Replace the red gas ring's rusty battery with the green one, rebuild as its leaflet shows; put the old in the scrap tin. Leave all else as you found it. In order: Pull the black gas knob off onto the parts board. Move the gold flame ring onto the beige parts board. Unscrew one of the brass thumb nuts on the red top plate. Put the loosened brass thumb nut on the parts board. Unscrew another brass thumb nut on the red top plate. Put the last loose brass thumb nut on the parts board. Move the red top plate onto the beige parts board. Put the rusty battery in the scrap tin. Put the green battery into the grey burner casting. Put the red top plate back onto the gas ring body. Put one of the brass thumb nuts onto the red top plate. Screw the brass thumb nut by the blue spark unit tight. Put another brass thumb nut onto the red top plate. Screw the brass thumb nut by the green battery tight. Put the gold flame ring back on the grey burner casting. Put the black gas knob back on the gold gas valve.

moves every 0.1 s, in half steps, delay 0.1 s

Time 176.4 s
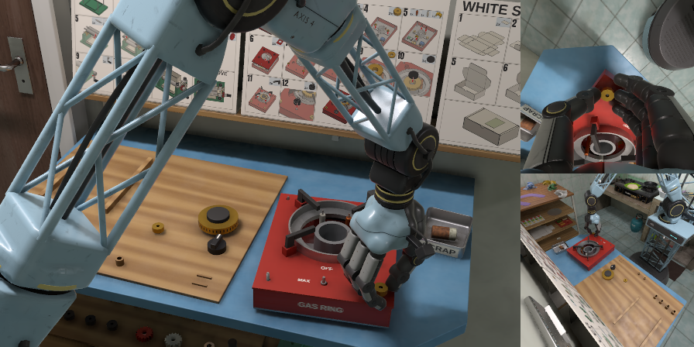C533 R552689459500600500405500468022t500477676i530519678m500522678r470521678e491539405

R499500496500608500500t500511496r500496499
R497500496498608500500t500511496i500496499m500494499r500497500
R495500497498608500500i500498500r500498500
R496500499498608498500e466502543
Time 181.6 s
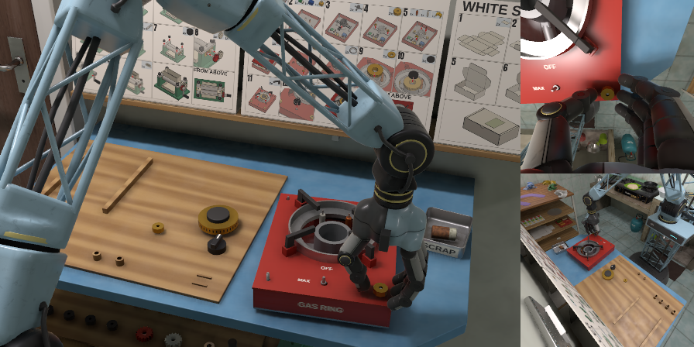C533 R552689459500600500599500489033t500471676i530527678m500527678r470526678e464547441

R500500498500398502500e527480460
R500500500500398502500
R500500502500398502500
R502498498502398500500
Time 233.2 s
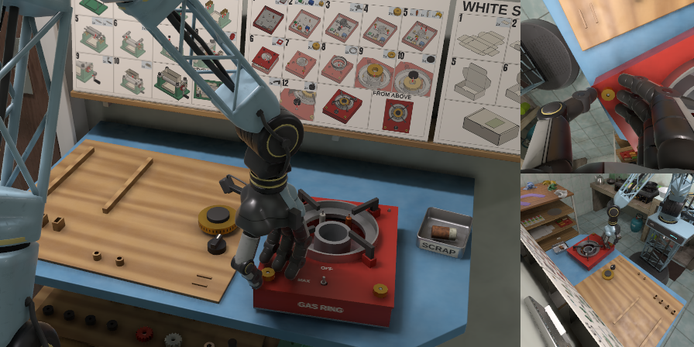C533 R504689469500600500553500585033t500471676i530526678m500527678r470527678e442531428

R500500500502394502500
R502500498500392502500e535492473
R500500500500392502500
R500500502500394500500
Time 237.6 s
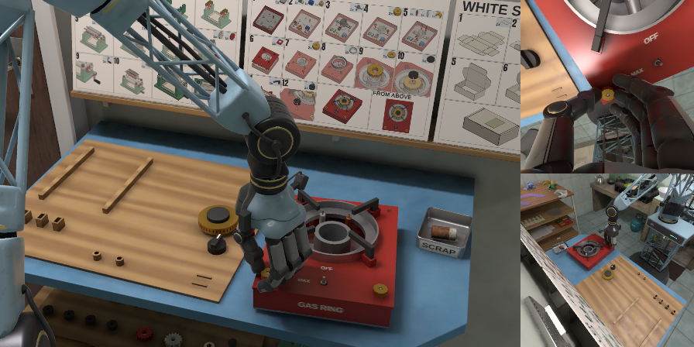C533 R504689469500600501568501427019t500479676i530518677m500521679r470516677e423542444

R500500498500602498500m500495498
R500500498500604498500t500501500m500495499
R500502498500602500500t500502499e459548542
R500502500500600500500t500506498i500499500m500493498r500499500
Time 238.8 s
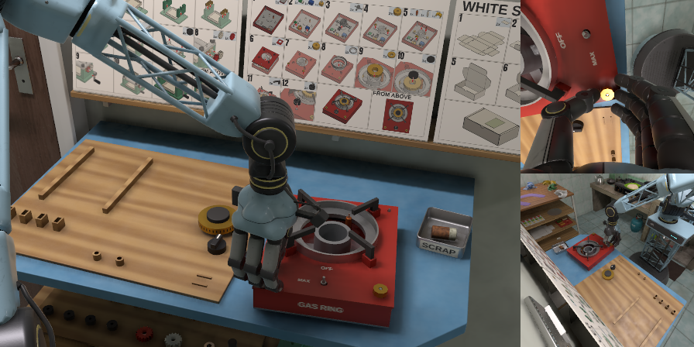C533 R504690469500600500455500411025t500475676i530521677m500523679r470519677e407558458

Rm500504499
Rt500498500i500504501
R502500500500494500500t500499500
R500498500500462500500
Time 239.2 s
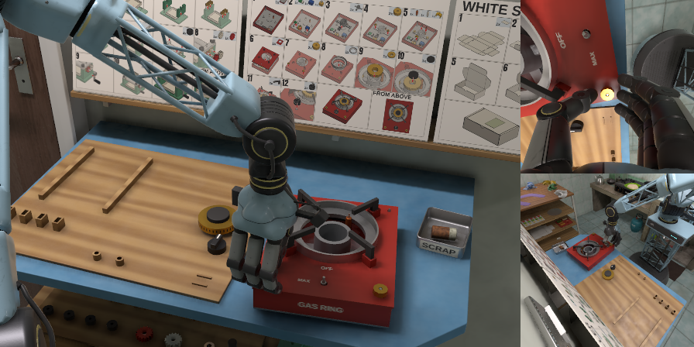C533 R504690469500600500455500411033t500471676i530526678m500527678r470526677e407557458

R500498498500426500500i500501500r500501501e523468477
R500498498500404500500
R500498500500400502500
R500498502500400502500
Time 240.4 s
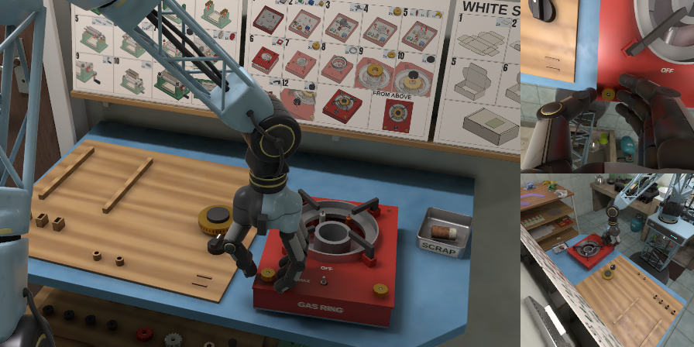C533 R504689469500600500600500493033t500471676i530527678m500527678r470527678e429537438

R500500500500392502500e540480466
R500500500500392502500
R502500500500392502500
R502498498500392502500
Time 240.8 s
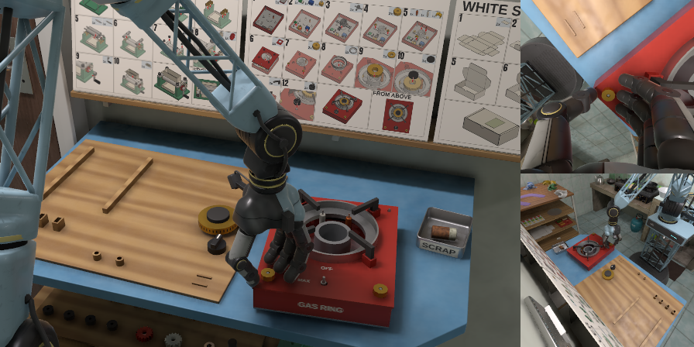C533 R504689469500600500576500565033t500471676i530527678m500527678r470527678e438533431

R502500498500394502500
R500500500500396500500e531490475
R500500500502396500500
R500500500500396502500
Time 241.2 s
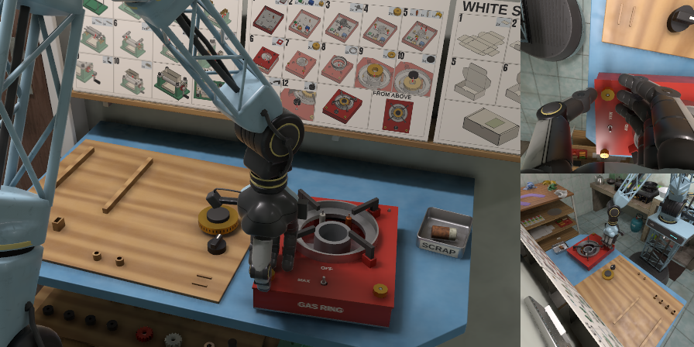C533 R504689469500600500512500599033t500471676i530527678m500527678r470527678e446530425

R502500500500398502500
R502500502500398502500e527496480
R500500500500396500500
R500500500500396500500
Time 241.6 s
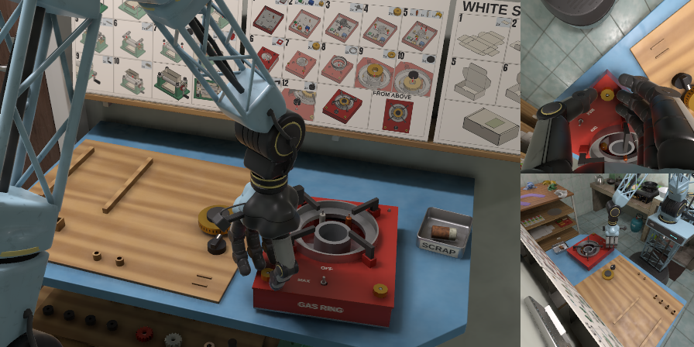C533 R504689469500600500442500582033t500471676i530527678m500527678r470527678e452529420

R500500500500398502500i500499500r500498500
R500500500500398502500t500504500i500495500m500496500r500495500
R500500502502396502500t500505500m500495500r500494500
R500500500502418500500i500495500r500494500
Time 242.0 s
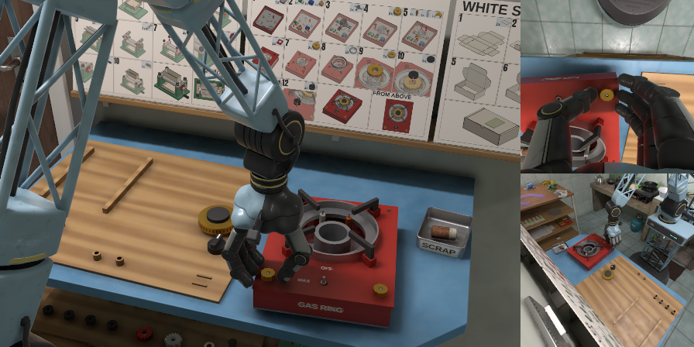C533 R504689469500600500401500513028t500473676i530524678m500525678r470524678e460529414

R500500500500458500500t500505500i500495500m500495500r500495500
R498500500t500505500m500496500
Rt500503499i500498499m500498499r500498499
R500500498500524500500t500507498i500498499m500497499r500497499
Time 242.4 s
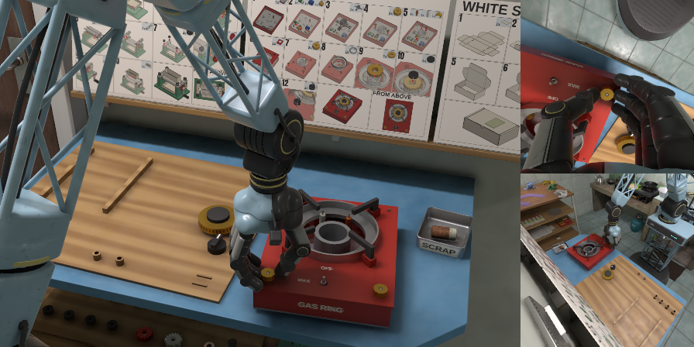C533 R504689469500600500400500494022t500476676i530520678m500521678r470519678e462528413

R500500498500562500500t500511496i500496498m500495498r500495498e480500515
R500500500500592500500t500510496
R498500500500602500500t500510497i500496499m500492498r500495499
R498500498500604500500t500509497
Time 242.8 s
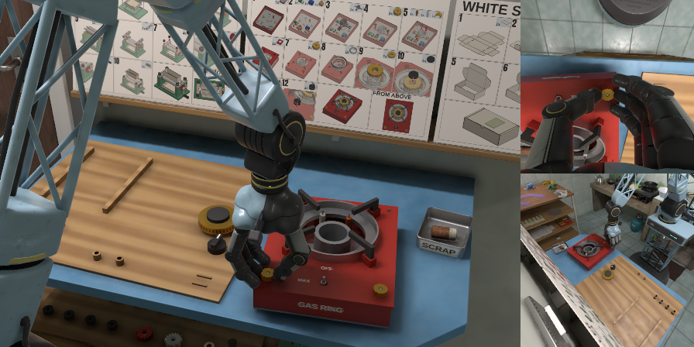C533 R504689469500600500411500546019t500479675i530516676m500521678r470514677e457529417

R496500499500604498500i500498500
R496500499500604498500t500509497i500498500m500492498e463504527
R496500501498606500500
R498500500500608500500t500508498
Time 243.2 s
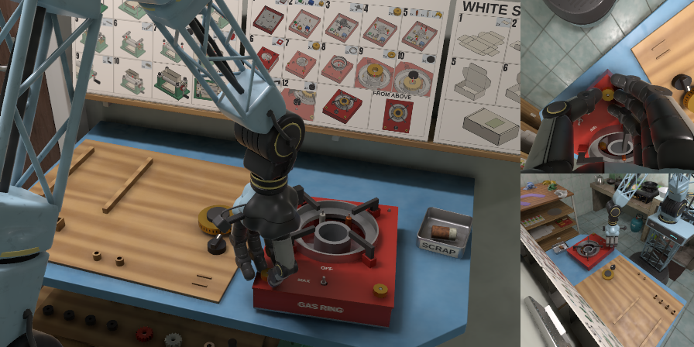C533 R504689469500600500456500590018t500480675i530514676m500521678r470512676e453529420

R498500500500608500500t500506498i500501500m500493498r500501500
R498500500500608498500t500504499i500502501m500494499e460510530
R498502502498608498500t500503499m500495499r500502501
R498502502498608500500t500501500i500502501r500502501
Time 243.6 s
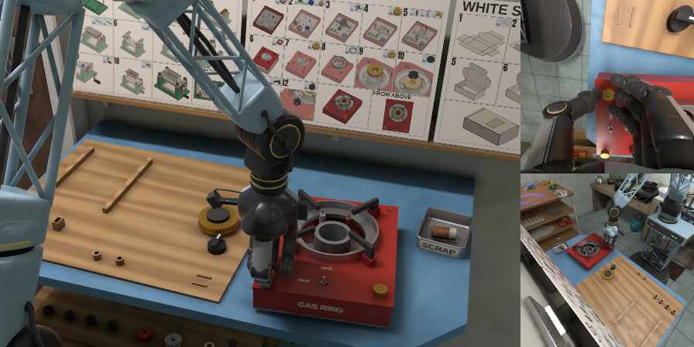C533 R504689469500600500539500592019t500480675i530515677m500522679r470513677e444531427

R498502500500608500500i500502501m500496499r500502501
R500500500500608498500t500501500r500502501
R498502500500608498500t500501500i500502501e455520537
R500502500500608498500t500499500i500502500m500496499r500502500
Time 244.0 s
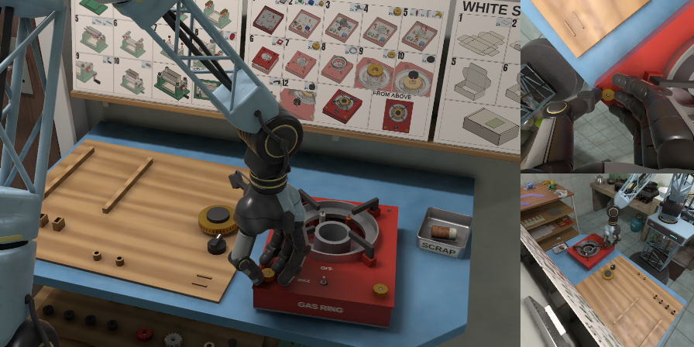C533 R504689469500600500588500548020t500479676i530516678m500522679r470515678e438533431

R500502500500608500500
R500500500500608500500
R500500500498608500500t500501500e453530541
R498500500498606498500t500504499i500498500m500494498r500499500
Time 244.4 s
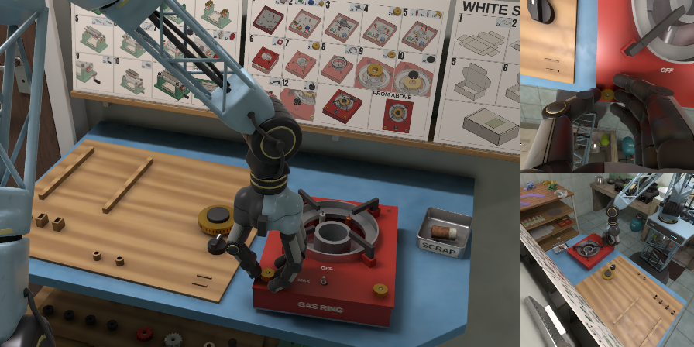C533 R504689469500600500596501474021t500478676i530518678m500522679r470516678e430537438

R498502500500604498500t500507497i500497499m500492497r500497499
R500502500500602498500t500508497i500496499r500496499e455534541
R502500500500602500500t500506498i500498499m500493497r500498499
R500500500500600500500t500505499m500493498r500499500e456542543
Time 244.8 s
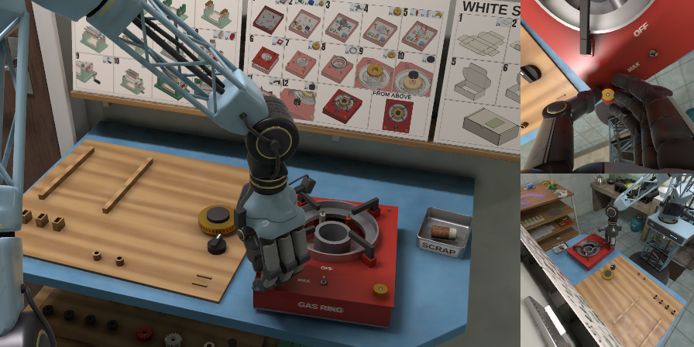C533 R504689469500600500546500411019t500479675i530515677m500522678r470513677e418546449

R500500498500600498500t500504499m500492498
R500500498498598498500
R500500500498598500500i500501500m500494498r500501500
R502500498500584500500t500503499i500502501m500495498
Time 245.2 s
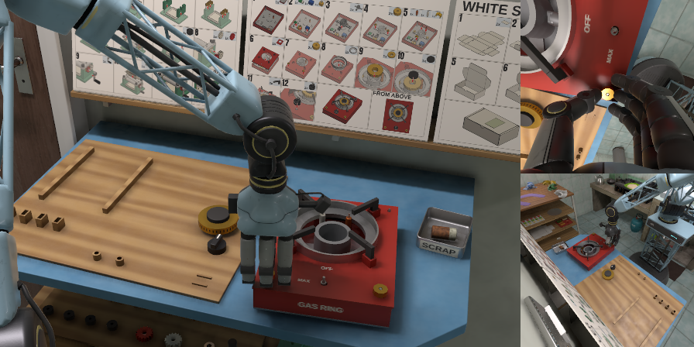C533 R504689469500600500478500402019t500479676i530515677m500521679r470513677e410555456

R500502498500548500500t500502500r500502501
R500500498500516500500
Rt500503499
Rt500503499i500501500m500496499
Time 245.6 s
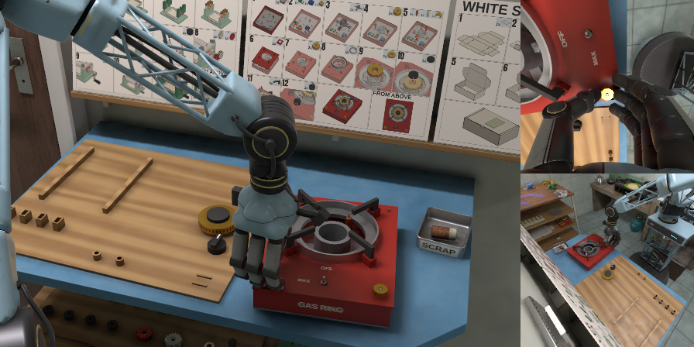C533 R504689469500600500458500409020t500477676i530516677m500521678r470515678e408557458

Rt500502499m500497499
Rt500501500m500499500
Rt500499500m500500499
Rm500501500r500501500
Rt500499500i500501500
R500490500t500499500m500501500r500502500e492502499
R500474500t500497500i500503500m500503500r500503500
R500456500t500494500i500507500m500506500r500508500
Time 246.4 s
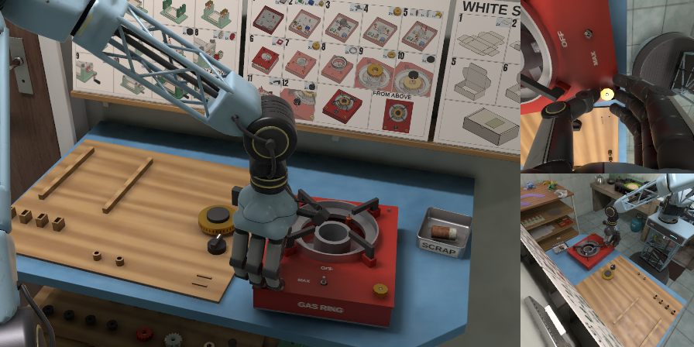C533 R504689469500600500458500409023t500476676i530517677m500522678r470516678e407557458

R500444500i500508501r500510500
R502446500t500497500i500507501m500503500
R500456500
R500474500m500499500
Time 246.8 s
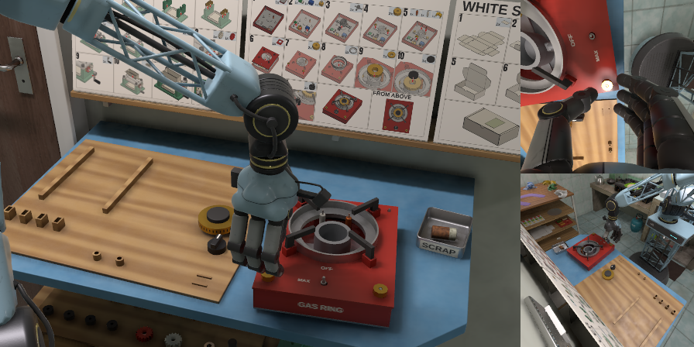C533 R504678469500600500458500409034t500471676i530525678m500528678r470526678e404552452

hold
hold
Rt500500499
hold
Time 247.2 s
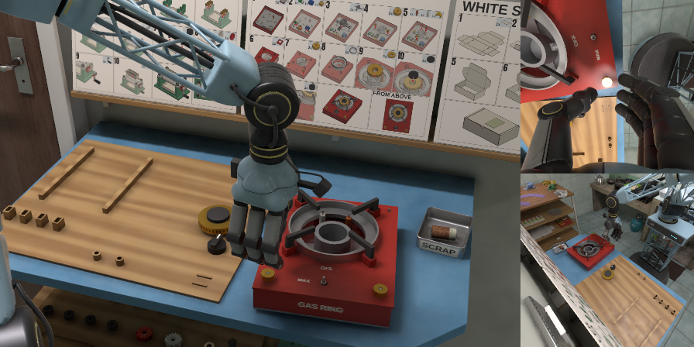C533 R504676469500600500458500409033t500471676i530526678m500527678r470527678e404552452

Rt500498500i500504501m500502500r500503501
Rt500486505i500521504m500514504r500521504
Rt500463506i500559500m500537505r500556502
Rt500449502i500574490m500553501r500583485
Rt500453497i500566482m500549496r500567481
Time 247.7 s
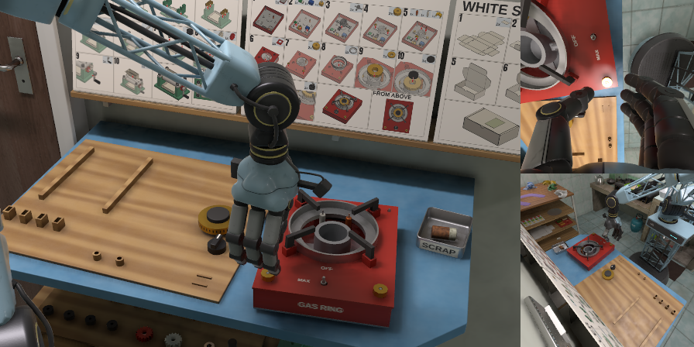C533 R504676469500600500458500409059t500459680i530548683m500541682r470548683e404552452

Rt500469495i500546478m500531494
Rt500480495i500523486r500516489
Ri500513490r500510493
Rt500494498
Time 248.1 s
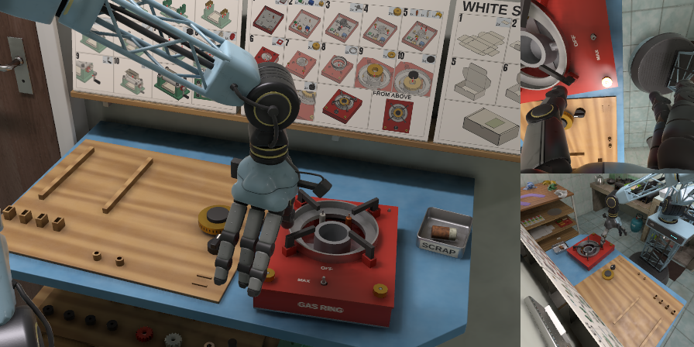C533 R504676469500600500458500409152t500411677i530621661m500589678r470616663e404552452

R500500502500496500500t500501499m500498500r500507495
R497500506500482500500t500506499m500494500
R494500515500464500500t500509499m500491500
R489500524500440500500t500510499m500490499e509478481
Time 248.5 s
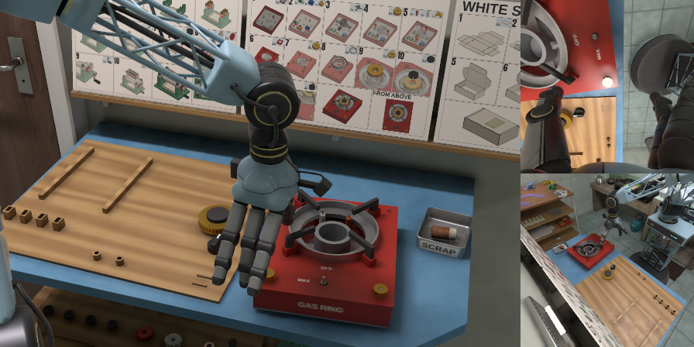C533 R504676470500600500462500407152t500411677i530624657m500587678r470624657e404551451

R486500532500420500500t500510500m500490500e515472476
R483500539500402500500t500508500m500489500e524466468
R482500543500392502500t500507500m500489500e529464466
R480500545500388502500t500506500m500489500e534466467
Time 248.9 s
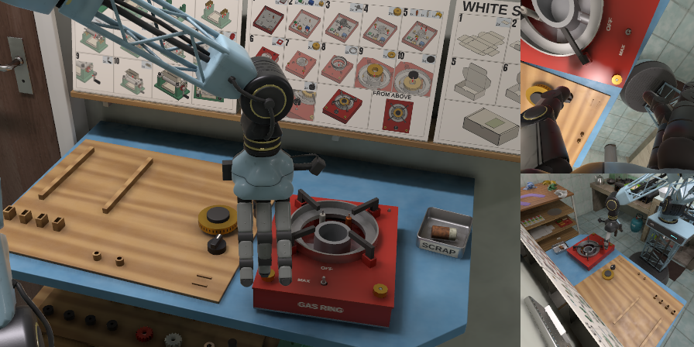C533 R501676476500600500514500401128t500423676i530624657m500574678r470625657e407546447

R478500545502388502500t500506500m500489500e534470469
R480500543502388502500t500507500m500495500
R480500543502390502500t500508500m500495500
R482498545500390500500t500508500
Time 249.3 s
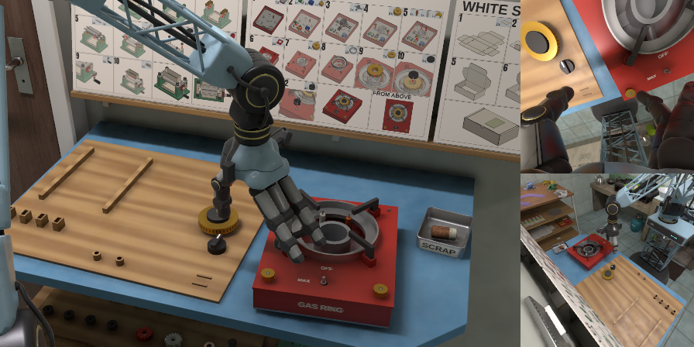C533 R496676486500600500587500450108t500430676i530624657m500562678r470625657e416538439

R480500545500390500500t500498500m500496500
R478500545500388502500t500497499m500499500e533488487
R480500543500388502500t500500499e531492490
R480500543502388502500t500506500e531494492
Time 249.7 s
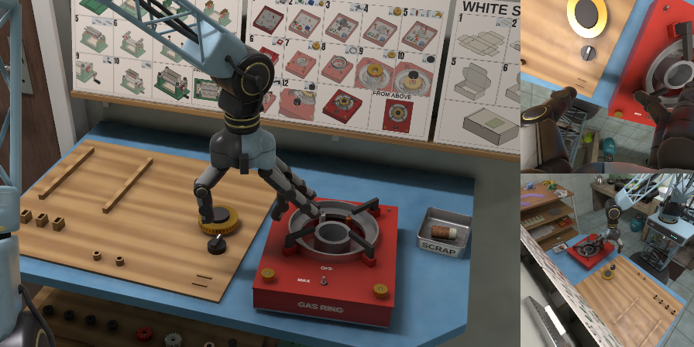C533 R493676494500600499599500517103t500432676i530624657m500559678r470625657e421536437

R480502543502390502500t500506500m500495500r500499501
R480500545500390502500t500502500m500501500r500499500
R482500543500390502500t500502500
R480500543500392502500t500502500r500501499
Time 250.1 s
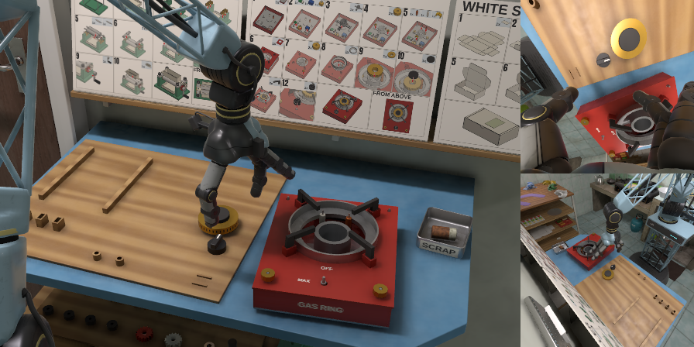C533 R488676503500600500557500582097t500436676i530624657m500557678r470624658e428535436

R482500543502394502500m500501500r500503497e529502502
R480500543502394502500r500503497
R480500541500394502500r500505496
R484502541500394500500r500503497
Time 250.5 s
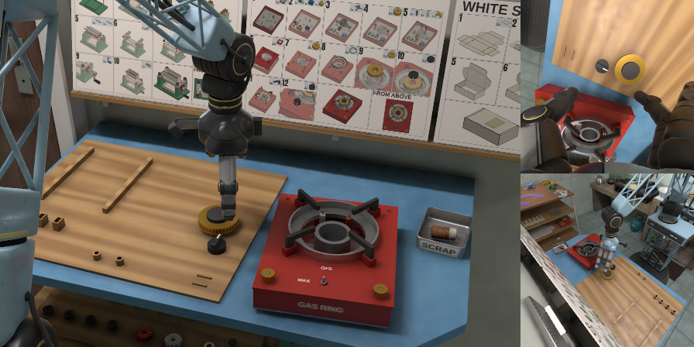C533 R484676513500600500475500597098t500438676i530624657m500559678r470620661e436536436

R484502541502394502500
R483504537500394502500r500505496e531508506
R486508532500398502500r500505496e527510508
R486530530500418500500
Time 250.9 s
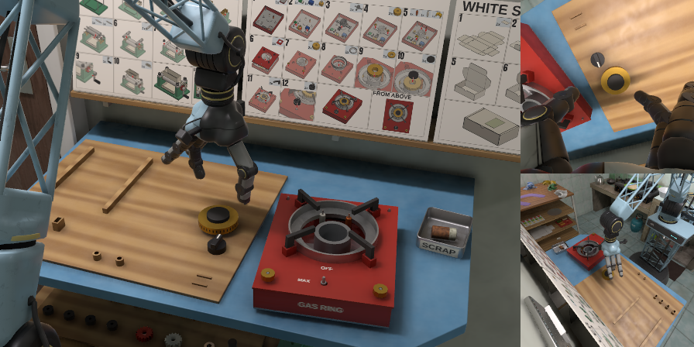C533 R481676520500600500420500561098t500438676i530624657m500559678r470620661e441537437

R488550528502444500500
R491562519502472502500
R495558507
R500536500
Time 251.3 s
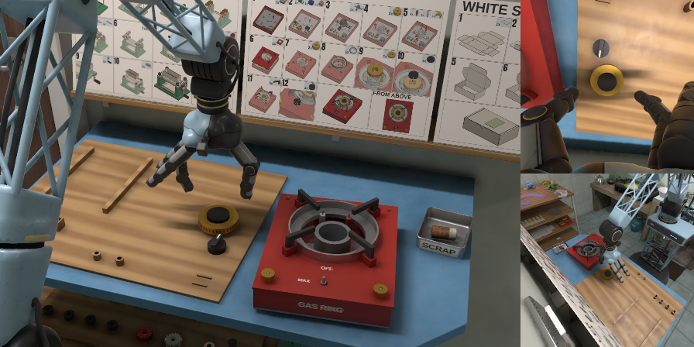C533 R478685525500600500402500521098t500438676i530624657m500559678r470625657e445542443

R500514498
hold
R500500500500500500500
hold
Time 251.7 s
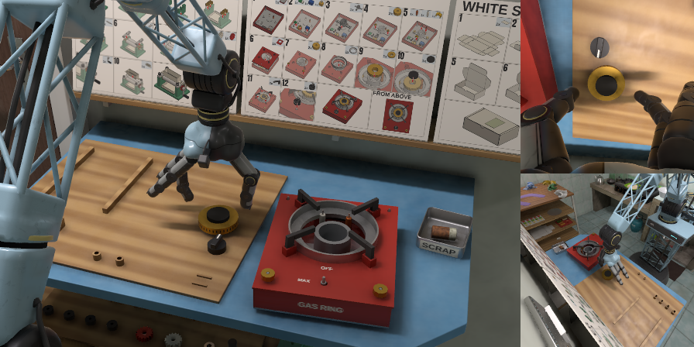C533 R478690525500600500402500521098t500438676i530624657m500559678r470625657e447544445

hold
hold
R500524500
R498548500
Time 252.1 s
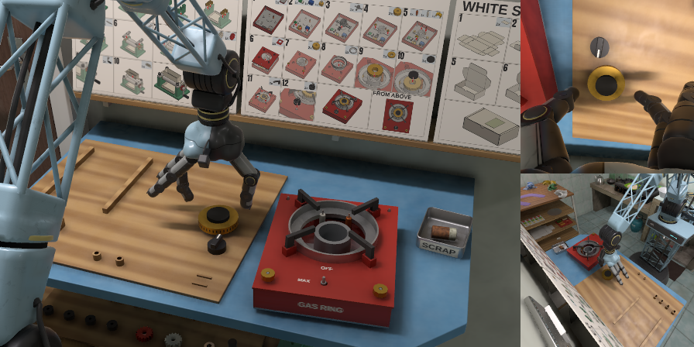C533 R478690525500600500402500520098t500438676i530624657m500559678r470625657e447544445

R498560500
R500550500t500501500m500498500
R502530498t500505500m500495500
R502512500t500508500m500492500
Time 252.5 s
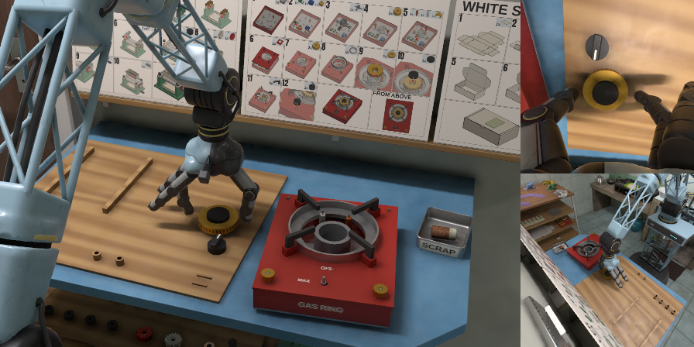C533 R478700526500600500402500521098t500438676i530624657m500559678r470625657e448549450

R500500500t500511500m500490500
Rt500501500m500497500r500499501
Rt500504500i500497502m500491500r500496503
Rt500508499i500494505m500484498r500493506
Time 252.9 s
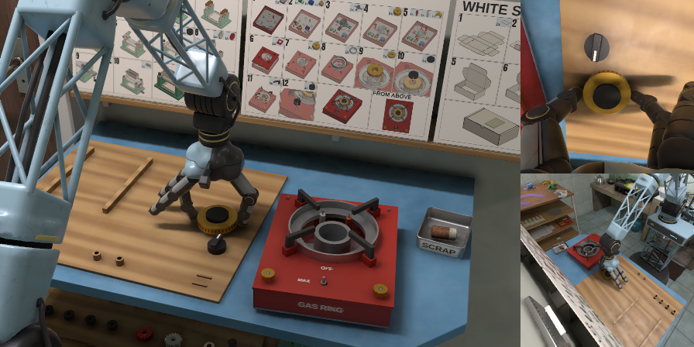C533 R478701526500600500402500521082t500446676i530624657m500551678r470625657e449550451

Rt500512499i500491508m500479497r500493506
Rt500512499i500492506m500482497r500492506
Rt500518498i500494504m500476496r500492506
Ri500495503r500492506
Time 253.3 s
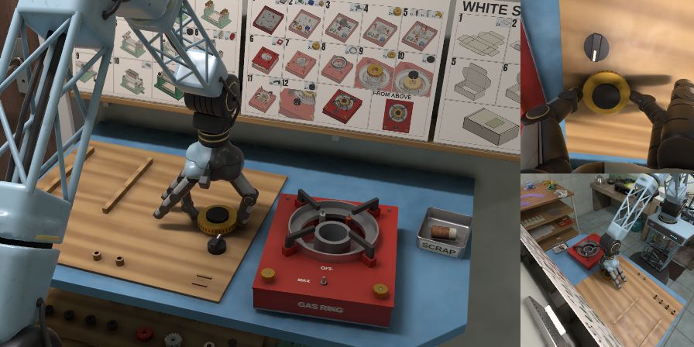C533 R478701526500600500402500521078t500446676i530613667m500548678r470616664e449550451

Ri500493504r500492505
R500488500i500492505r500492505
R500466500i500492505r500493505
R500434500i500493504r500492504e482468470
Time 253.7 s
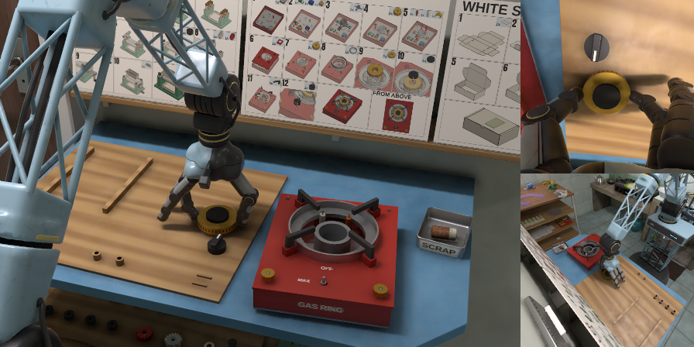C533 R478701526500600500402500521078t500447676i530606671m500548678r470607670e449550450

R500400500i500496502r500495503
R508382497r500500499
R521378493i500498501r500498501
R552406483
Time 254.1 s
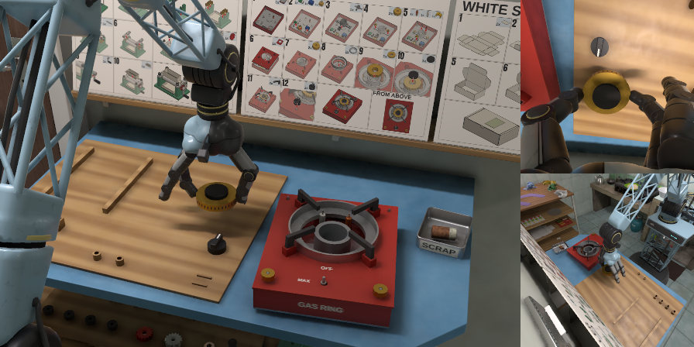C533 R478684525500600501402500520078t500447676i530599675m500548678r470601674e446542442

R591448469
R623484456
R636498450e553508490
R636498450
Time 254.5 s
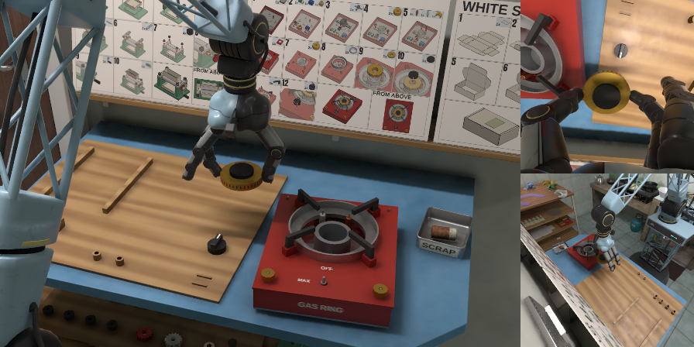C533 R495671520500600500402500520078t500447676i530598675m500548678r470598675e452537434

R634500451
R630500451
R617498457
R590504467
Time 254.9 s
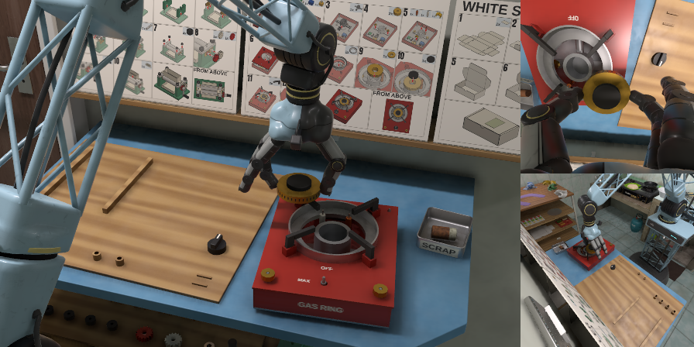C533 R522671510499600500402499520078t500447676i530598675m500548678r470598675e464540433

R558516480
R529518488
R510510497
hold
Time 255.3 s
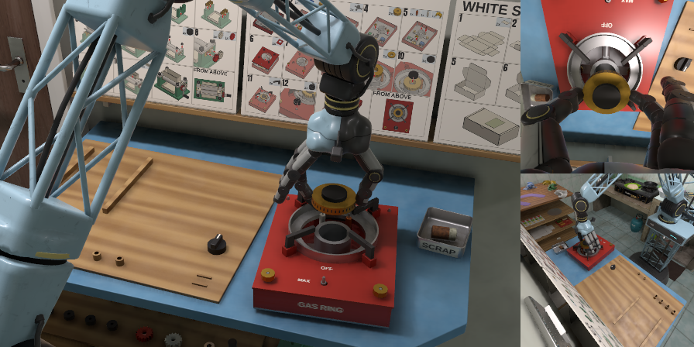C533 R536674505499600500402499520078t500447676i530598675m500548678r470598675e471543432

hold
hold
hold
R498510486
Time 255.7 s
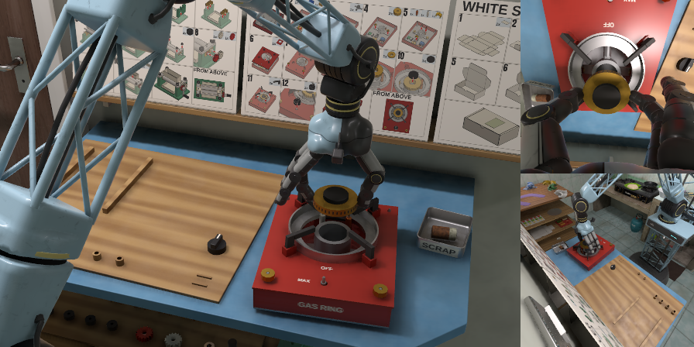C533 R536674505500600500402500520078t500447676i530598675m500548678r470598675e471543433

R497524476
R497542478e505508507
R499552492e509516519
R498548498e511518519
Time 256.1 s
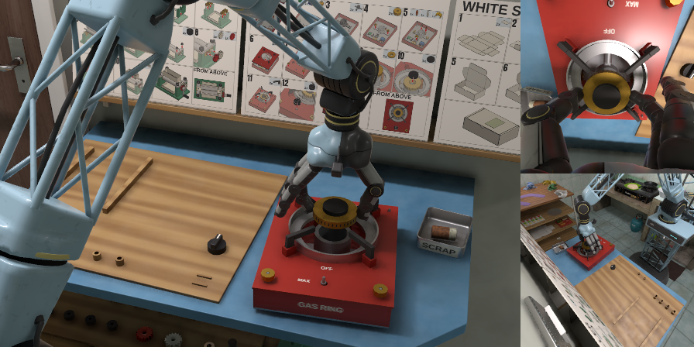C533 R536682502500600500402500521078t500447676i530598675m500548678r470598675e472545434

R498534498e510514513
R500524498e507512509
R500520500e505510509
R500512500
